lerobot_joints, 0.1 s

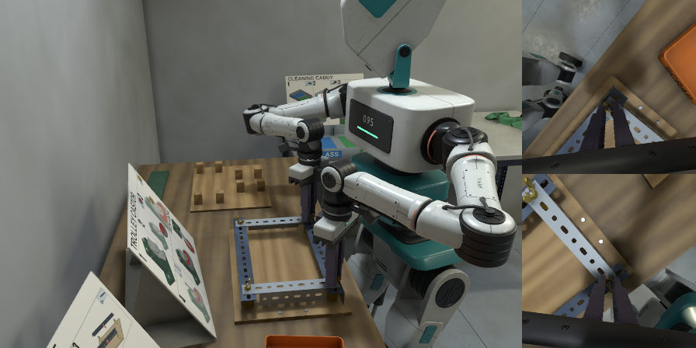R joints 76 27 -81 132 -98 100 165, 277 -72 74, -1 0 -100, -88 -47 0, 13. L joints 78 58 -81 128 -95 93 -166, 351 218 74, 0 0 -100, 82 57 0, 14. Torso joints 375. Base. Camera 797 987 728, -30 -86 -41, -94 34 -2
{"right_j1.pos": 75.6, "right_j2.pos": 27.4, "right_j3.pos": -80.9, "right_j4.pos": 132.0, "right_j5.pos": -97.6, "right_j6.pos": 99.9, "right_j7.pos": 165.0, "right_grip.pos": 11, "left_j1.pos": 78.3, "left_j2.pos": 57.8, "left_j3.pos": -80.6, "left_j4.pos": 128.2, "left_j5.pos": -95.2, "left_j6.pos": 93.4, "left_j7.pos": -165.6, "left_grip.pos": 11, "t1.pos": 375.4, "forward.pos": 0.0, "left.pos": 0.0, "turn_left.pos": 0.0}

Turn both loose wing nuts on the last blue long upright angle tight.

{"right_j1.pos": 76.0, "right_j2.pos": 27.3, "right_j3.pos": -81.5, "right_j4.pos": 132.2, "right_j5.pos": -98.0, "right_j6.pos": 99.8, "right_j7.pos": 166.4, "right_grip.pos": 34, "left_j1.pos": 78.3, "left_j2.pos": 57.9, "left_j3.pos": -80.5, "left_j4.pos": 128.2, "left_j5.pos": -95.0, "left_j6.pos": 93.2, "left_j7.pos": -166.8, "left_grip.pos": 33, "t1.pos": 375.3, "forward.pos": 0.0, "left.pos": 0.0, "turn_left.pos": 0.0}
